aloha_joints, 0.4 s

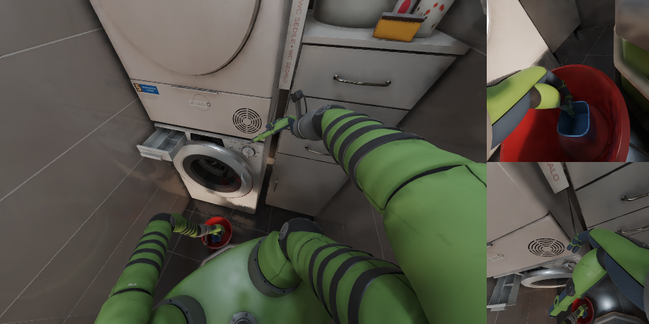R joints 52 -47 20 144 45 34 16, 391 -314 1003, 58 55 -61, 48 -83 -29, 118, tips 15 -28 141, 23 110 144, 6 110 144. L joints -5 117 -11 60 -91 -30 17, 426 -55 127, -10 -6 -99, -7 100 -5, 0, tips 16 -35 146, 23 -52 142, 6 -48 144. Torso joints 269. Camera 38 -38 1378, 56 -31 -77, -49 -87 0
[-0.082, 2.048, -0.192, 1.054, -1.580, -0.528, 0.305, 0.00, 0.016, -0.035, 0.146, 0.023, -0.052, 0.142, 0.006, -0.048, 0.144, 0.913, -0.817, 0.343, 2.511, 0.777, 0.586, 0.285, 1.00, 0.015, -0.028, 0.141, 0.023, 0.110, 0.144, 0.006, 0.110, 0.144, 0.269]

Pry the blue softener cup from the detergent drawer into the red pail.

[-0.087, 1.921, -0.145, 1.241, -1.504, -0.495, 0.179, 0.08, 0.016, -0.029, 0.147, 0.023, -0.058, 0.143, 0.006, -0.054, 0.144, 0.913, -0.817, 0.343, 2.511, 0.778, 0.585, 0.284, 1.00, 0.015, -0.028, 0.141, 0.023, 0.110, 0.144, 0.006, 0.110, 0.144, 0.269]
